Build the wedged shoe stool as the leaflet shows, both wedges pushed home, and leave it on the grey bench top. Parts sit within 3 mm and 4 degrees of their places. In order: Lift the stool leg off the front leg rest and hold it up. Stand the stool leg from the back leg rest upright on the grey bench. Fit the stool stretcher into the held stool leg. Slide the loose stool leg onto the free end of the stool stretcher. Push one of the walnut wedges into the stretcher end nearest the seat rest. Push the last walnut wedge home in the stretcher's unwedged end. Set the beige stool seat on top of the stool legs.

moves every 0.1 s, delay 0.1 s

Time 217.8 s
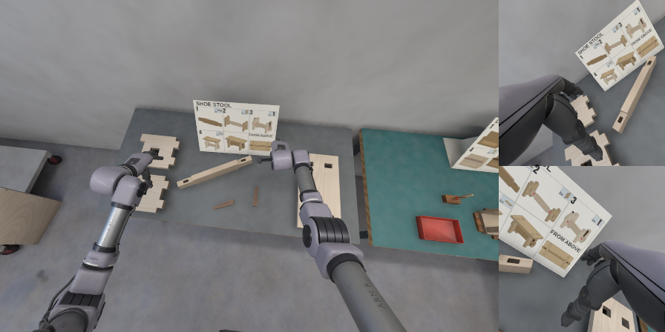C569 R531720349500600500512500599096t515488623i526605624m505606625r484606622l460602603e548633255 L409689318500600500488500401096t515512623i526395624m505394625r484394622l460398603e402642213

hold
R501500501
R504498505503500499500
R510494511507500497500
R516491517511500495500
R521485524516500494500
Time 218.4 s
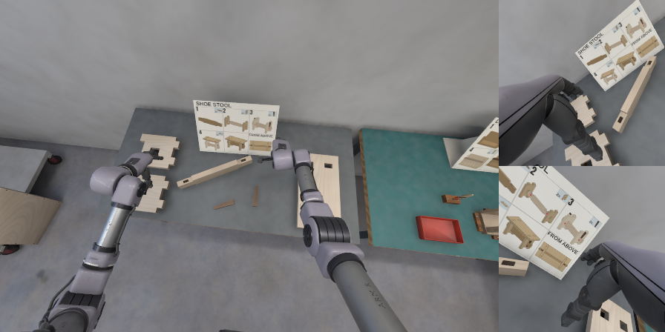C569 R533719351502600505512495599096t515488623i526605624m505606625r484606622l460602603e549632255 L409689318500600500488500401096t515512623i526395624m505394625r484394622l460398603e401642213

R524479530521498493500
R524473531524495492500
R522467531526492492500
R518462530527488493500
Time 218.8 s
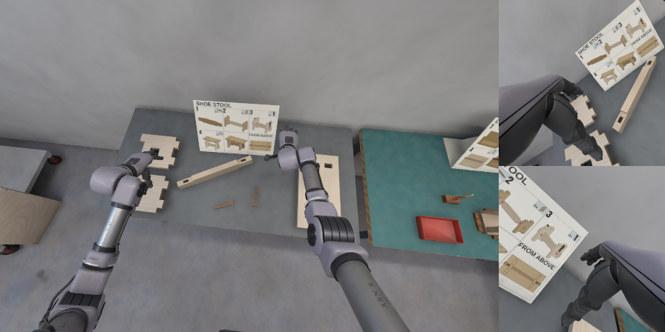C569 R542711364511594532507467594096t515488623i526605624m505606625r484606622l460602603e552632256 L409689318500600500488500401096t515512623i526395624m505394625r484394622l460398603e401642213

R511460526527483493500e512499501
R504459519526478494500
R492456514523473495500
R478441515522469497500
